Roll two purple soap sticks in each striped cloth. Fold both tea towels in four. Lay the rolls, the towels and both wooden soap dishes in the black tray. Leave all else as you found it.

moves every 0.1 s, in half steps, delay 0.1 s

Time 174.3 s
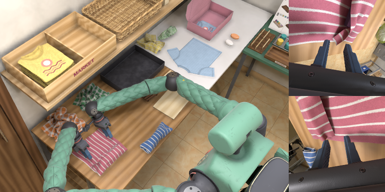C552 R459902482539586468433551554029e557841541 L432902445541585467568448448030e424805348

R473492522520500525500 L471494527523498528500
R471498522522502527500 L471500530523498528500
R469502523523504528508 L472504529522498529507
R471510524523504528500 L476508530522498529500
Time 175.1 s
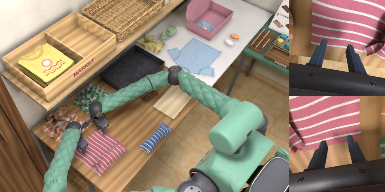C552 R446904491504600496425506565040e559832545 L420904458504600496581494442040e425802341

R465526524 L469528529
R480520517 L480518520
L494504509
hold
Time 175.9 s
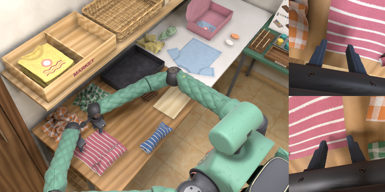C552 R441908495500600500425500566040e557832544 L415909462500600500582500442040e425804345

R501526499 L503524500
R504534499 L503530500
R504528499501500499500 L506528500
R504518499 L504518499
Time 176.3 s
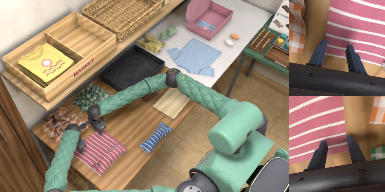C552 R441914495500600500425500566040e556835543 L414914462500600500582500442040e424805346

hold
hold
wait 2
L503496500
R501494501
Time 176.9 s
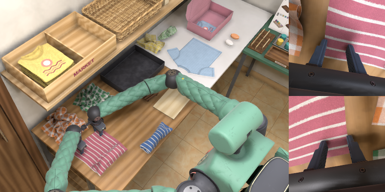C552 R441916495500600500425500566040e556836542 L415916462500600500582500442040e424807347

hold
hold
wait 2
R503500500 L503500500
R503502500 L503502500
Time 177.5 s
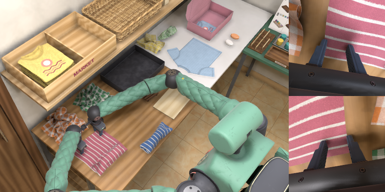C552 R441915495500600500425500566040e556836542 L415916462500600500582500442040e424807347

R503504500 L503504500
R503504500 L503502500
R503504500 L503502500
R504502499500500500494 L503504500500500500493
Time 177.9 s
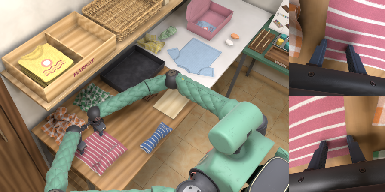C552 R441917495500600500425500566040e556837542 L415917462500600500582500442040e424808347

L504504499
R504502499500500500492 L506504497499500499490
R506504497 L506502497499500499495
R506504497500500500494 L506504497500500500490
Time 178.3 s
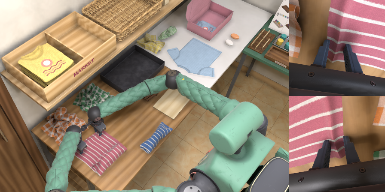C552 R441917495500600501425500566027e556837542 L415917462500600500582500442028e424808347

R507504496 L507504496
R507504496500500500495 L508504494499500501496
R507502496 L508502494
R506502497500500500494 L507502496499500499494
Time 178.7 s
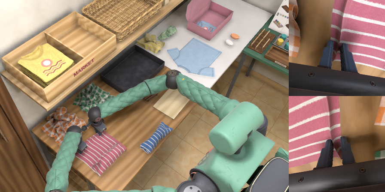C552 R441917494500600501425500566017e556837542 L416917462499600500582501442017e425808347

R508504497 L507504496
R508502497499502499496 L507504496500500500497
R508502497 L507502496
R506502497500500500495 L507502496499500499495
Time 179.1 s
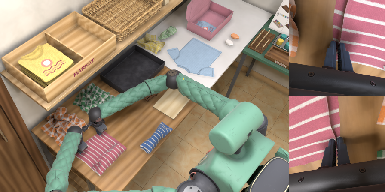C552 R442917493500600500425500566005e557837542 L416917461500600500582501442006e425808346

R506504497 L507502496
R506504497 L507504496
R507502498
hold
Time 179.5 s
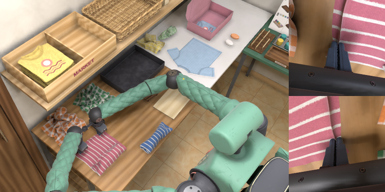C552 R442917493500600500425500566002e557837542 L417917461500600500582500442002e425808346

L506502497
R504504499
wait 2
R511478494500496500500 L511478491500506500500
R520452488499494501500 L518452484501512501500
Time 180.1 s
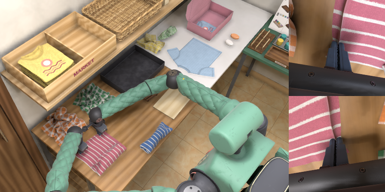C552 R443917493500600501425500566002e557837543 L417917461500600500581500442002e425808346

R522432486500494503500 L522430483501510504500
R525428486503498503500e497490503 L524426484501504504500e501472482
R525432483503500503500e500468508 L527430484501500504500e500472483
R525438483503500503500 L525436483503500503500e503478483
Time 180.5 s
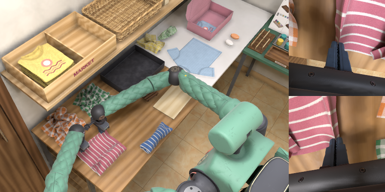C552 R447904490498600502423498564002e560833546 L421904457498600501578503438002e425803339

R528438483504500504500 L527440481504500504500
R532446478504500504500 L531446477504500507500
R536448474504500507500 L538448473504500507500
R543450470506500508500 L543448470506500508500
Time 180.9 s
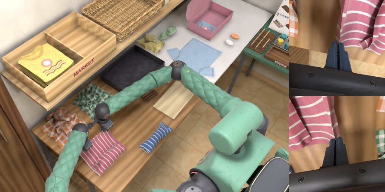C552 R452893486495600504423493564002e562825550 L426893453494600505578508438002e426798331

R546456467506500508500 L546456467507500507500
R549460464507500507500 L549462464506500508500e508492463
R548474463507500507500 L549474464506500508500e508494472
R550482463509500508500 L550482463507500510500
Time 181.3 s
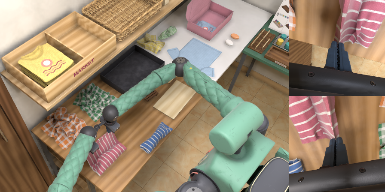C552 R461884479489599509424485563002e565821553 L436884446488599509577515439002e428795321

R553490463507500510500 L552490461507500510500
R556490460507500510500e504494504 L556490460507500510500
R556494460507500510500 L556492460507500510500
R553496460510500510500 L553496460509500511500e511510469
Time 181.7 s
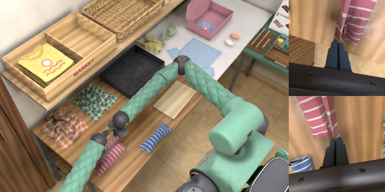C552 R472883471482597514425477562002e568819554 L446883438481597515576524440002e431796312

R550506460509500511500 L552506461509500511500e508508469
R549516461509500511500 L550516463509500511500
R548528465509500511500 L546528464509500511500
R546536467511500511500 L545538465510500513500
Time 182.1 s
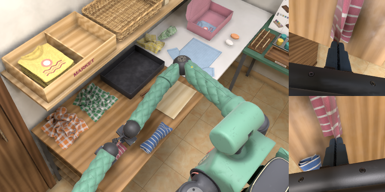C552 R482885463474594520428467560002e568819554 L456885430474594521574533441002e433798304

R541542470511500511500 L541542470510500513500
R535548473509500511500 L538548473510500513500
R531554477510500513500 L531554477510502513500
R524554484510500513500 L524554484509502511500
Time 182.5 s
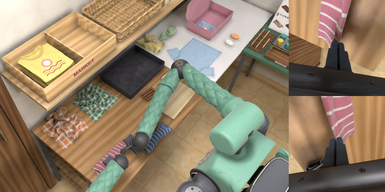C552 R489895457467590527431457558002e566825552 L464894424466590527571544444002e435805300

R515548490507500510500 L515548490507500510500e497528509
R508542497506500508500 L508542497506500508500e493518516
R503538500506500506500 L503536500506500506500e497520511
R501536501506500506500 L501534501506500506500e497520511
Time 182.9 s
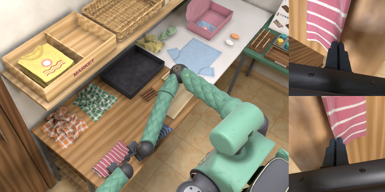C552 R492905455460586532434449555002e564832550 L466905423460586532567551446002e435811301

R497536503504500504500 L497536503
R494530506501500504500 L493532507501500504500
R496520507 L494520506
L501506501501500501500
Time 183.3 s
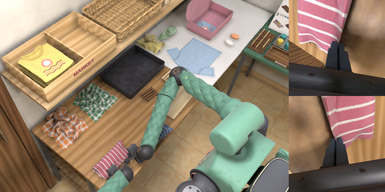C552 R490912456458584534435446554002e564836548 L464912423458584534566554448002e434815303

R503498500501500501500
hold
L503496500
hold
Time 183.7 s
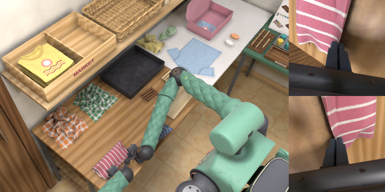C552 R490913456458584534435446554002e564837548 L464912423458584534566554448002e434815303

hold
R503496500500500500512 L501496501500500500512
L503496500
R503494500500498500526 L503496500500500500526
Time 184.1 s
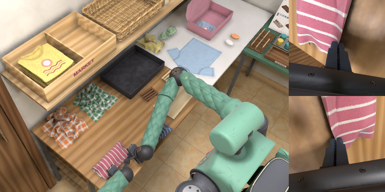C552 R490912456458584534435446554002e564837548 L464912424458584534566554448012e434815303

L504496499
R503496500 L504494499
hold
hold
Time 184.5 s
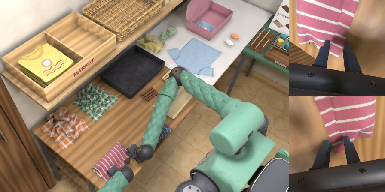C552 R490912456458584534435446553028e564837548 L465912423458584534566554448028e434815303

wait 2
R514480489499500499500e493492496 L511480491493500493500
R524462481496502496500e494486500 L520464483486500483510
R522448488491502492500e503476508 L517452488481500479500
R514444511490500487511 L509450503480500478528
